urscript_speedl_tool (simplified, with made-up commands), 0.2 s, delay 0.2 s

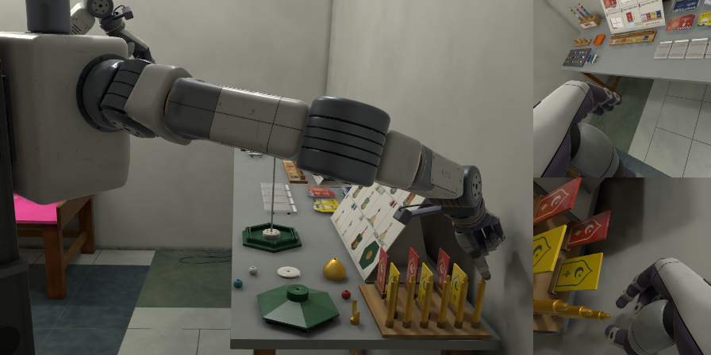R 428 404 877, 44 88 -15, 33 0 94, 12, tips 15 27 124, 16 66 126, 6 44 75, -10 41 66, -21 39 60. L -372 124 1497, 0 100 0, -63 0 -77, 96, tips 15 12 123, 21 -106 124, 4 -106 125, -13 -107 122, -28 -104 102. Base. Camera 528, 1 27 96, 100 -4 0

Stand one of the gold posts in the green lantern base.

right: speedl(in_tool([0.036, 0.001, 0.066, 0.00, -0.02, -0.03]), a=5)
right: rq_move(240)
right: set_thumb([0.000, 0.015, -0.003])
right: set_index([0.000, -0.015, -0.003])
right: set_middle([0.000, 0.000, -0.005])
right: set_ring([0.000, 0.000, 0.000])
right: set_little([0.000, 0.000, 0.000])
left: speedl(in_tool([0.000, 0.000, 0.000, 0.00, 0.00, 0.00]), a=5)
left: rq_move(0)
left: set_thumb([0.000, 0.000, 0.000])
left: set_index([0.000, 0.000, 0.000])
left: set_middle([0.000, 0.000, 0.000])
left: set_ring([0.000, 0.000, 0.000])
left: set_little([0.000, 0.000, 0.000])
set_base([0.000, 0.000, 0.00])
